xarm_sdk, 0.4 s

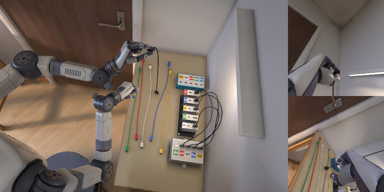R 621 -226 935, 36 -45 -82, 93 16 32, 14, tips 15 26 125, 15 67 125, 7 44 74, -10 40 66, -22 39 59. L 661 -273 1301, 61 -79 1, -34 -28 -90, 0, tips 16 -40 124, 16 -60 125, 7 -45 63, -10 -43 56, -22 -42 51. Base. Camera 207 -480 2000, 37 17 -91, 50 -86 4
right.set_servo_cartesian([620.6, -226.2, 934.8, 158.6, 28.5, 89.1])
right.set_gripper_position(127)
right.move_thumb(14.8, 26.2, 124.6)
right.move_index(15.0, 67.3, 125.5)
right.move_middle(6.7, 43.8, 73.6)
right.move_ring(-9.7, 40.2, 65.9)
right.move_little(-21.5, 39.0, 59.5)
left.set_servo_cartesian([661.0, -273.2, 1300.8, -89.2, -26.3, -142.8])
left.set_gripper_position(0)
left.move_thumb(15.8, -40.4, 123.6)
left.move_index(16.4, -60.0, 125.0)
left.move_middle(6.8, -44.8, 62.8)
left.move_ring(-10.2, -43.1, 56.0)
left.move_little(-21.8, -41.8, 50.9)
base.move(0.0, 0.0, 0.0)

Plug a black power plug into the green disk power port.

right.set_gripper_position(129)
right.move_thumb(14.7, 26.5, 124.6)
right.move_index(15.1, 67.5, 125.9)
right.move_middle(6.6, 43.9, 73.6)
right.move_ring(-9.8, 40.1, 65.9)
right.move_little(-21.4, 38.8, 59.3)
left.set_servo_cartesian([661.0, -273.2, 1303.8, -89.2, -26.2, -142.9])
left.move_thumb(16.3, -47.6, 121.6)
left.move_index(17.5, -51.2, 122.2)
left.move_middle(6.7, -44.8, 63.0)
left.move_ring(-10.7, -42.6, 55.6)
left.move_little(-20.9, -40.9, 51.5)
base.move(0.0, -0.1, 0.0)
